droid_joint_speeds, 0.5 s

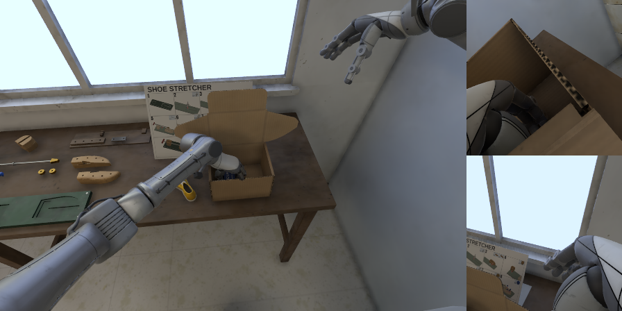R joints 40 75 -16 118 83 -68 57, 630 -320 482, 0 50 -87, 100 0 0, 104, tips 9 -10 133, 25 112 135, 6 113 135, -11 113 131. L joints 44 9 -45 64 63 -62 -54, 642 -59 20, 7 0 -100, 4 100 0, 39, tips 14 -23 134, 25 -79 135, 7 -78 135, -11 -78 131. Torso joints 859. Base. Head -7 49. Camera 134 -12 754, 65 -8 -75, -12 -99 0

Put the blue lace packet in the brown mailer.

[0.00, 0.00, 0.00, 0.00, 0.00, 0.00, 0.00, 0.00, 0.000, 0.000, 0.000, 0.000, 0.000, 0.000, 0.000, 0.000, 0.000, 0.000, 0.000, 0.000, 0.00, 0.00, 0.00, 0.00, 0.00, 0.00, 0.00, 0.60, 0.004, 0.046, 0.011, 0.002, -0.022, 0.004, 0.001, -0.018, 0.005, -0.001, -0.010, 0.001, 0.000, 0.000, 0.000, 0.000, 0.00, 0.00]
